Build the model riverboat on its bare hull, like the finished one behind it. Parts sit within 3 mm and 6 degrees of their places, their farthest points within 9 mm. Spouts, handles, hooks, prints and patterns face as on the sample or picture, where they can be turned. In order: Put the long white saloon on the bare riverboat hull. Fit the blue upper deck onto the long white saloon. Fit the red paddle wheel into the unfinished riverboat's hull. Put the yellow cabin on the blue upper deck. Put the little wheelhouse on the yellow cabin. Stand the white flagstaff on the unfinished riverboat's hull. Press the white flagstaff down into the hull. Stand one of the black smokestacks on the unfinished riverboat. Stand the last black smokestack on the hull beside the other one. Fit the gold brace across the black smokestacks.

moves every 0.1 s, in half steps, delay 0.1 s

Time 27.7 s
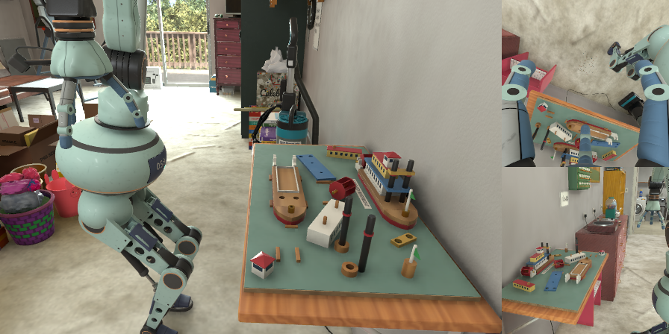C525 R429548393499600500510500599142t500418647i571541647m429541647e425448471

hold
B501499500
B502495500
B505490500
B508486500
B510482500
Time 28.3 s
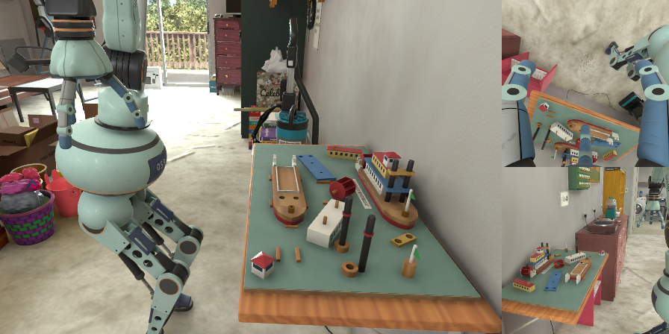C525 R429547391499600500510500599142t500418647i571541647m429541647e426448468

B511477500
B513473500
B515471500
B517469500
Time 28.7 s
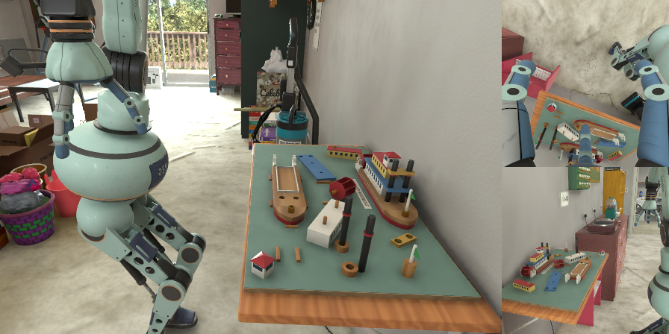C525 R433548381499600500510500599142t500418647i571541647m429541647e430448458

B518466500
B518465500
B518464500
B519464500
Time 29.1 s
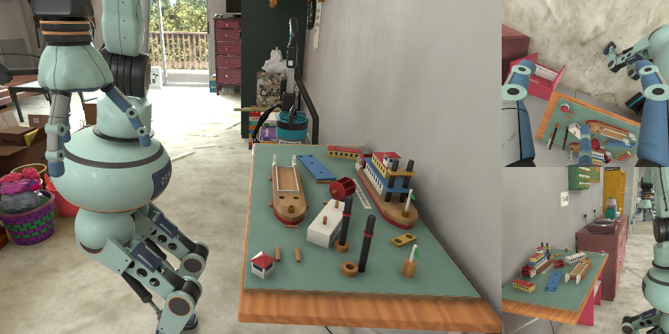C525 R440548365499600500510500599142t500418647i571541647m429541647e436448443

B519464500
B518464500
B517466500
B516469500
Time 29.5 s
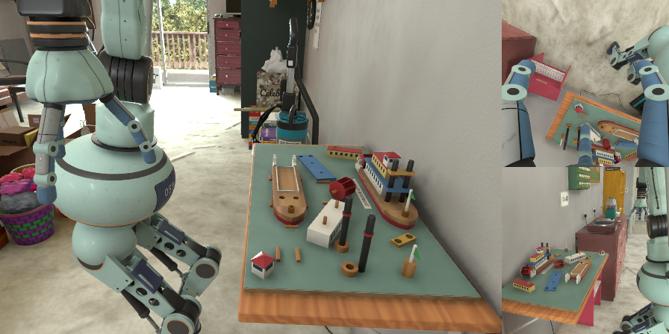C525 R446548348499600500510500599142t500418647i571541647m429541647e443448426

B515471500
B514474500
B512478500
B509482500
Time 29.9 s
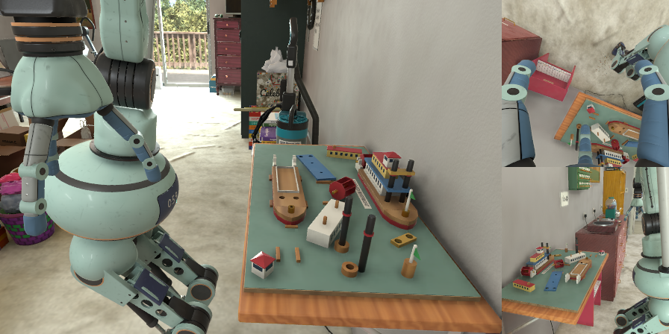C525 R451548334499600500510500599142t500418647i571541647m429541647e448448412

B507486500
B505491500
B503496500
hold
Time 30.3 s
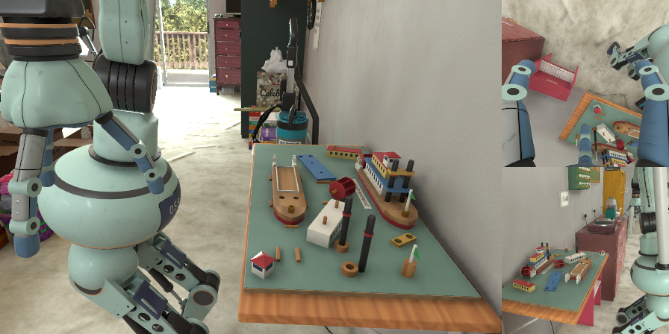C525 R454548327499600500510500599142t500418647i571541647m429541647e451448405

hold
hold
hold
hold
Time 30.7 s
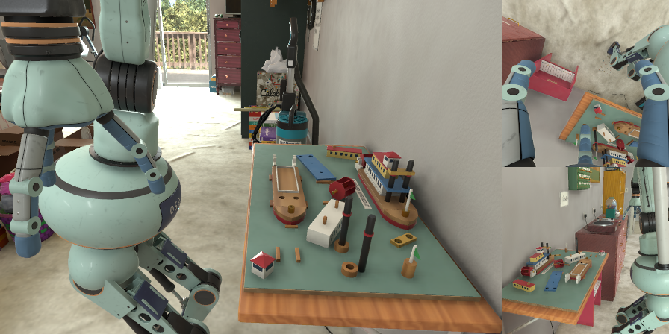C525 R454548328499600500510500599142t500418647i571541647m429541647e451448405

hold
R508494509t500507500i494497500m506497500
R520488517t500512500i490494500m510494500
R536492532500496500500t500511500i490494500m510494500
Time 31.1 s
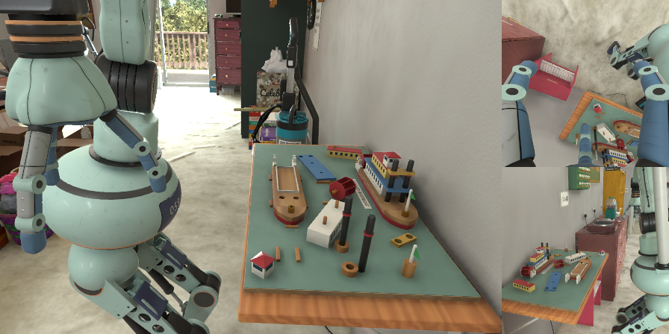C525 R456547329499600500510500599138t500423647i567539647m433539647e451447406

R553502546499490499500t500509499i491495499m509495499
R567510557499484499500t500506500i491495500m509495500
R575514566500478497500t500505500i490495500m510495500
R578518569499474496500t500505500i491495500m509495500
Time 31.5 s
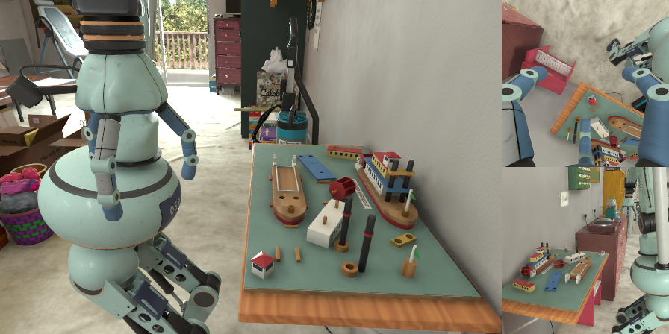C525 R468548339500600499501501600111t500435647i554531647m446531647e453446414

R581522569499470496500t500507500i496498500m504498500
R578524569499468496500t500508500i497498500m503498500
R578526569499466496500t500500501i495497500m505497500
R577528568499466496500t500510500i481489498m519489498
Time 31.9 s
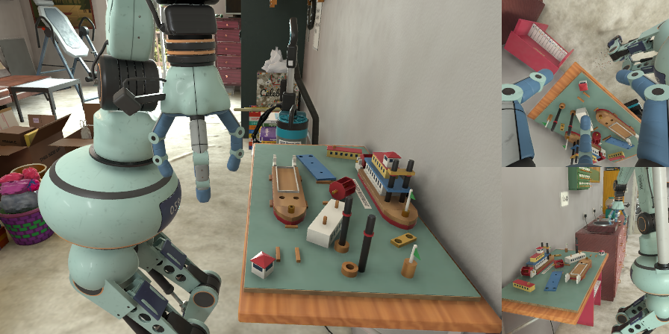C525 R486553355502600497478503597096t500443647i548528647m452528647e453445422

R577528568496466496500t500503500i501500500m499500500
R574528565496466496500t500502499i506503500m494503500
R575530566496464496500i509505500m491505500
R578534566497464497500
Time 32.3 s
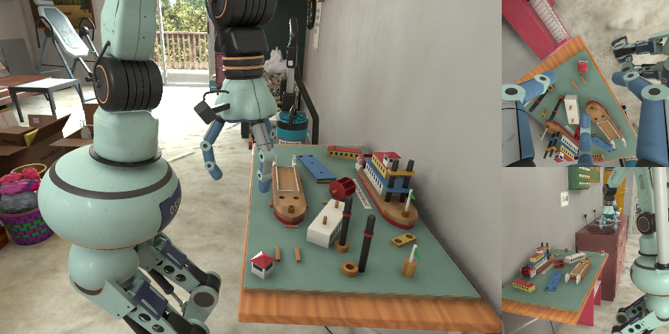C525 R502559369505600495453507588089t500446647i545526647m455526647e454445425

R575534566497464497500
R575536566496466496500
R577538568496468496500
R575540566497470497500
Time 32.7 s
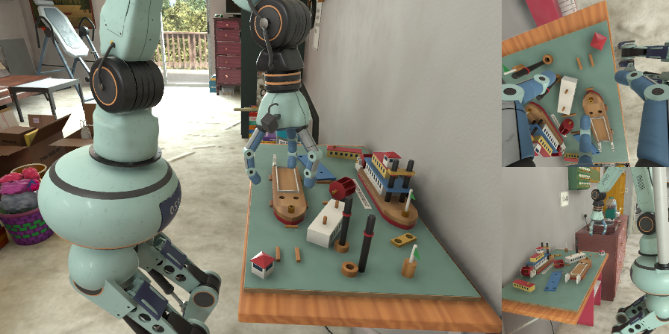C525 R519567384508599493431511572093t500446646i547527646m453527646e460446424

R574542565497472497500
R576546563497474497500
R571550559497480497500
R560564550499488499500
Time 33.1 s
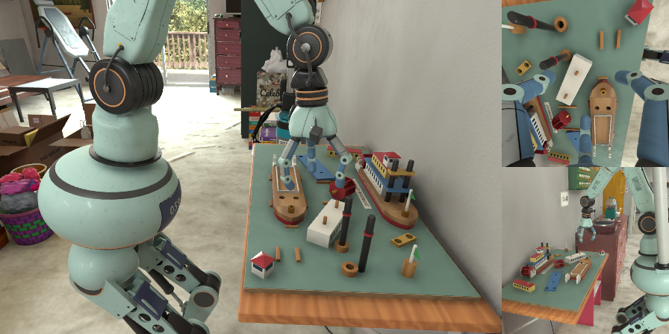C525 R536576398510599492418513556093t500446646i547527646m453527646e471451423

R546576539499494499500
R525574520
R508564506
R499544499
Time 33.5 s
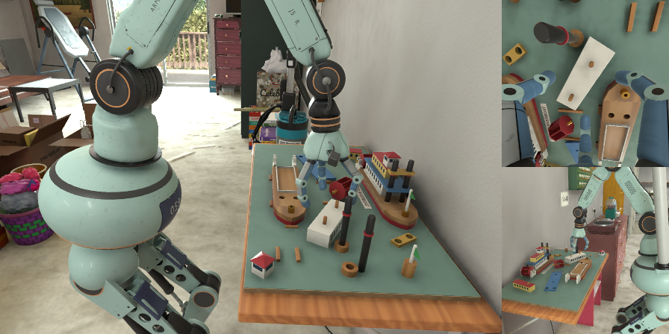C525 R544591405511599492416514553093t500446646i547527646m453527646e486459422

R497524497
R499510499
hold
R500500500
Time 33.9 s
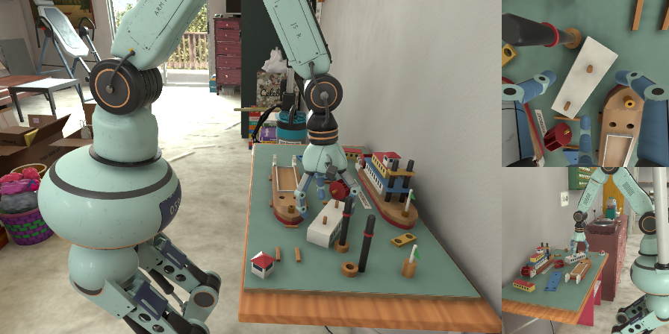C525 R544596404512599492416514553093t500446646i547527646m453527646e490462421

hold
R500502500
R500514497
R500526497500498500500
R501532496
R501534496
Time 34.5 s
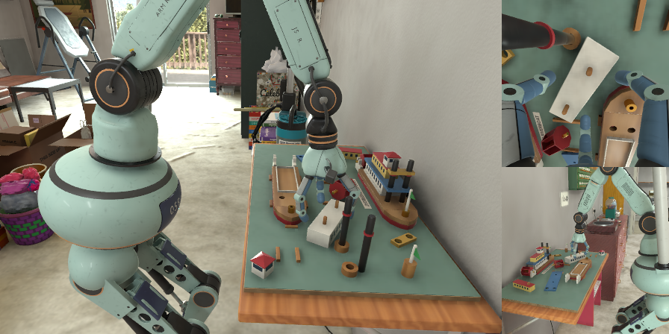C525 R544599404512599492416514552093t500446646i547527646m453527646e492464421

R501524499
R501512499
R500504500
hold
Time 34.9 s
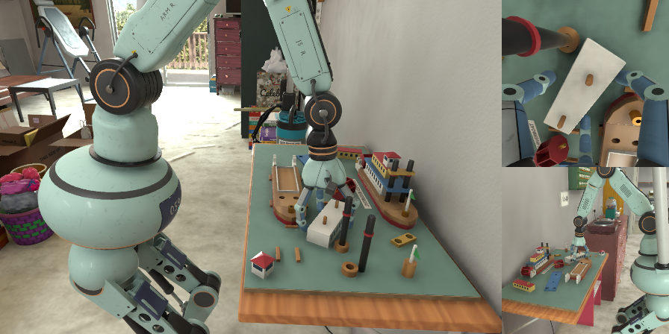C525 R544604403512599492416514552093t500446646i547527646m453527646e496467420

hold
hold
Rt500513500i492495500m508495500
Rt500512501i493496501m507496501
Rt500511501i494497501m506497501
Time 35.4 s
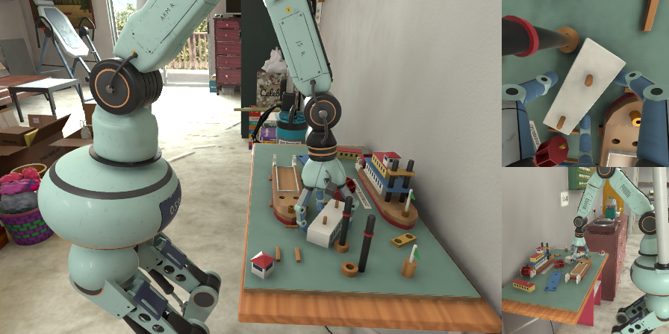C525 R544604404512599492416514552082t500452647i543525646m457525646e496467420

Rt500510500i494497501m506497501
Rt500511500i494496501m506496501
Rt500511499i494496500m506496500
Rt500512498i494495500m506495500
R500502500i494494500m506494500
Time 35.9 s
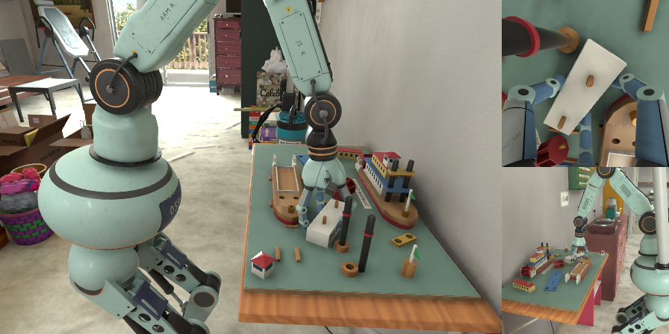C525 R544604403512599492416514552070t500461648i538524648m462523648e496467420

Rt500511498
hold
Ri496494499m504494499
hold
R500500500
R500490500
R499476501
R494458514500494500500
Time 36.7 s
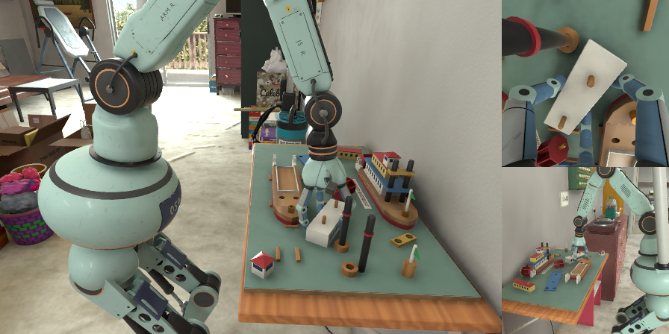C525 R544604404511599492416514552069t500462648i538524648m463523648e496467420

R487446532501488501500
R479450556501482501500
R472460575500476500500
R468472582500470500500
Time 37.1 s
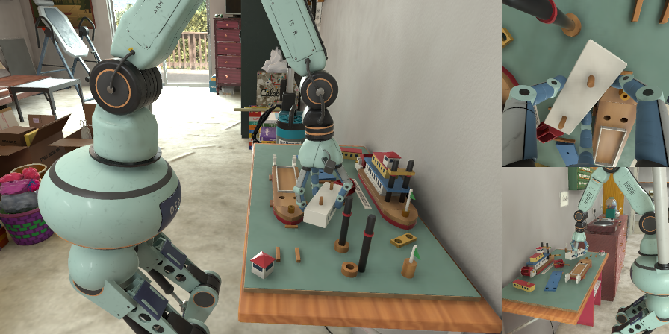C525 R541594410511599494412513545069t500462648i538524648m463524648e488460424

R468482582501468501500
R468492582501468501500
R468498584501468499500
R466504586501472499500
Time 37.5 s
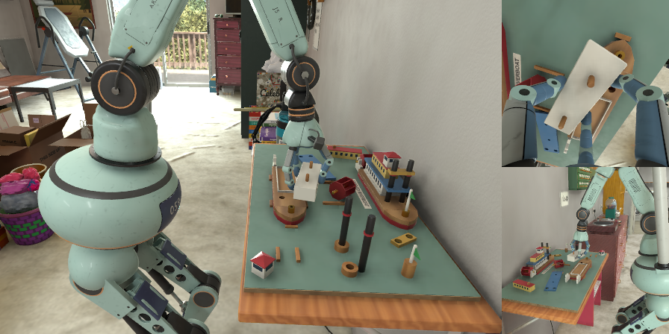C525 R534590429512599496404513523069t500462648i538524648m463524648e481455431

R465508584501474501500
R469512572501482501500
R477514556501490499500
R485512534
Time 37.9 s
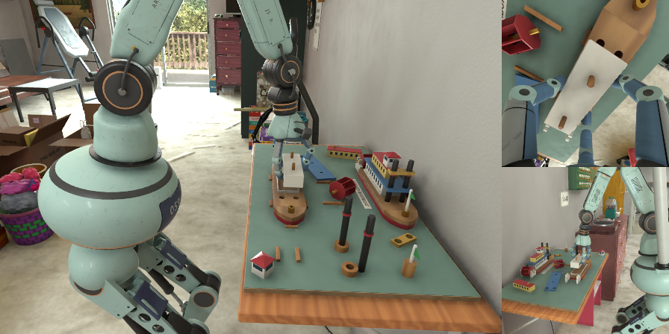C525 R527592446513599498401513504069t500462648i538524648m463524648e479454437

R493512518501498501500
hold
R500502503
hold
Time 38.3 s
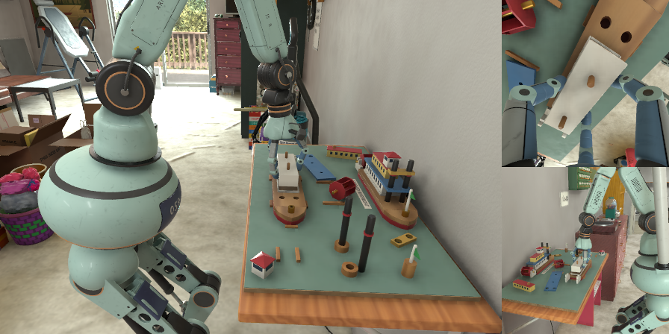C525 R525594451513599499401513502069t500462648i538524648m463524648e480455439

hold
hold
R500502497
R500506497501500501500
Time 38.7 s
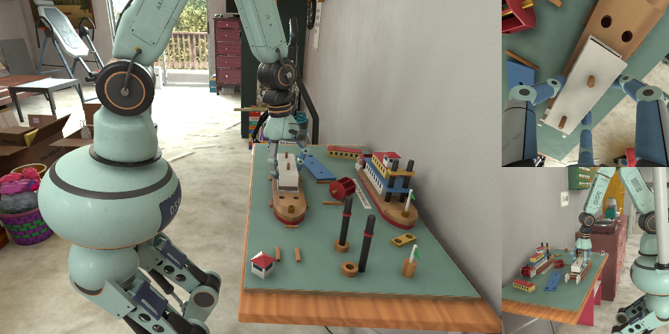C525 R525594451513599499401513502069t500462648i538524648m463524648e481455439

R501508499
R503508500
R500508500
R499508499
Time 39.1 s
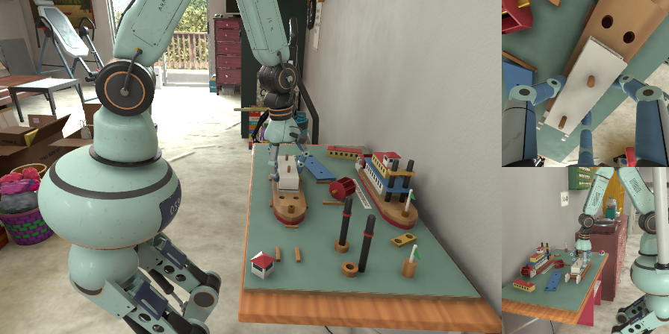C525 R526596451512599500401512502069t500462648i538524648m463524648e482456439

R500508500
R500510500
R500506500
hold
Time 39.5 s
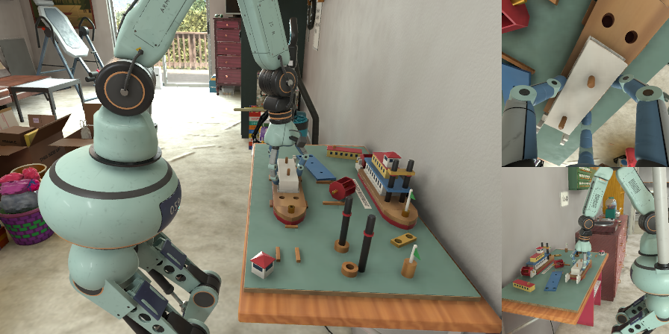C525 R526598451512599500401512502069t500462648i538524648m463524648e484457440

R500502500
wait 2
Rt500505499i498497500m502497500
Rt500501500i499500500m501500500
Rt500498500i502501500m498501500
Rt500496500i504502500m496502500
Rt500487499i510504499m491504499
Rt500487499i510503499m491503499
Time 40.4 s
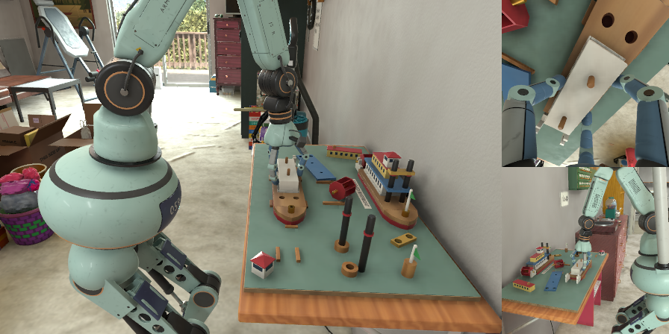C525 R526598451512599500401512502073t500459648i539525648m461525648e485457440

Rt500493499i504500499m497500499
Rt500499499i498498499m501498499
hold
hold
R500486500t500501500i500499500
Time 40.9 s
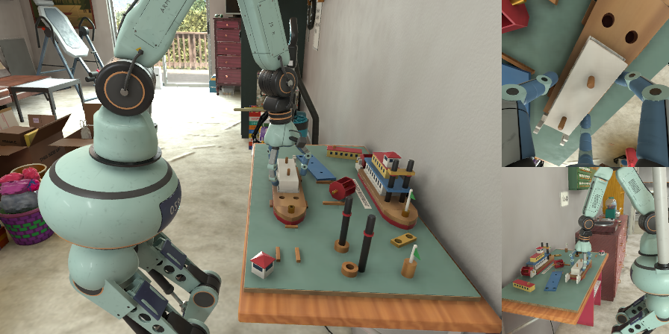C525 R526599451512599500401512502087t500449647i545526647m456526647e485458440

R501470501t500505499i494496499m506496499
R507452510t500501500i499499500m500499500
R517442523500496503500m500499500
R538456547497492506500m498501500
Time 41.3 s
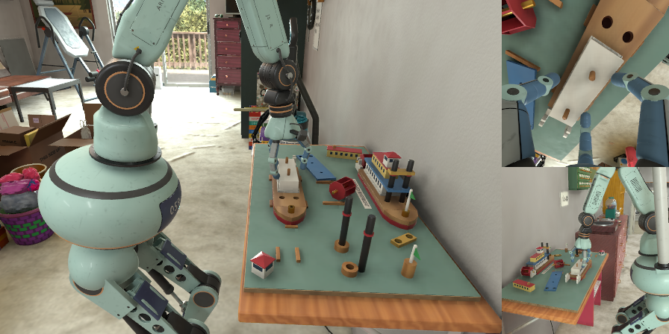C525 R526593452513599500401513502080t500452646i541524646m459524646e480454439

R557478570497488508500
R564502583497484511500
R564520580497482511500
R561536577497484508500
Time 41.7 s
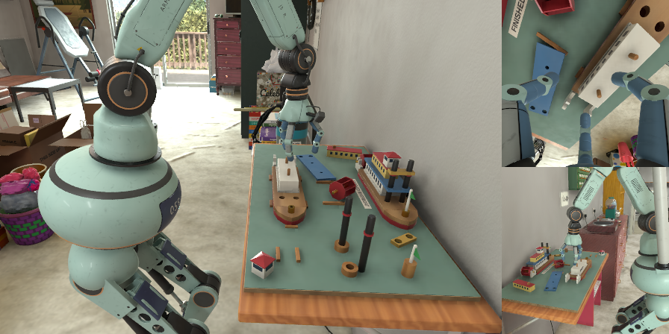C525 R537587465506600498400506493083t500450647i543525647m457525647e483457444

R557546573497486508500
R543546556500490506500
R531542537500494503500
R517532520
